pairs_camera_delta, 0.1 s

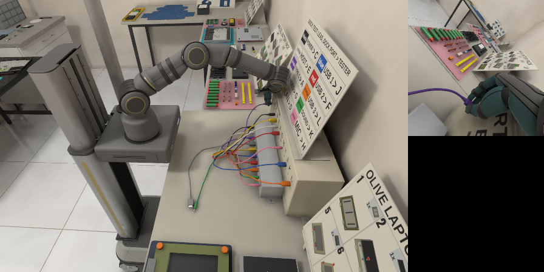R 286 -152 1098, 11 72 68, 4 -69 72, 7, tips 12 28 105, 19 47 105, 4 48 106. Base. Camera 776, -5 -74 -67

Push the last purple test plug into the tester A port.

position x=+3 y=+1 z=-1 rotation rx=-0.1 ry=+0.3 rz=+0.0 grip=-7 thumb thumb_x=+2 thumb_y=+26 thumb_z=-11 index index_x=-2 index_y=-10 index_z=-4 middle middle_x=+0 middle_y=-14 middle_z=-8 | base forward=+0 left=+0 turn_left=+0.0
